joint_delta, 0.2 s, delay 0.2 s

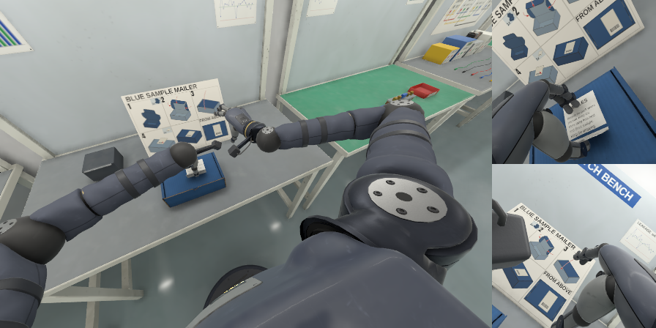R joints 71 72 -92 127 -13 -51 97, 568 -256 1027, 67 6 -74, 74 7 67, 96, tips 15 -12 123, 24 106 124, 7 106 125, -10 40 66, -21 39 60. L joints 72 5 -90 86 34 -78 80, 561 -94 900, 4 -1 -100, -99 11 -4, 51, tips 14 -12 124, 24 -79 125, 7 -76 126, -10 -41 61, -21 -40 56. Torso joints 716. Base. Camera 112 -42 1421, 52 -35 -78, -56 -83 0

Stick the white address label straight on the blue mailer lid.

R500500500499500501500500t500500500i500500500m500500500r500500500l500500499 L511476516421603509424533t503523498i500493501m500489500r500500504l500500503 B500500500
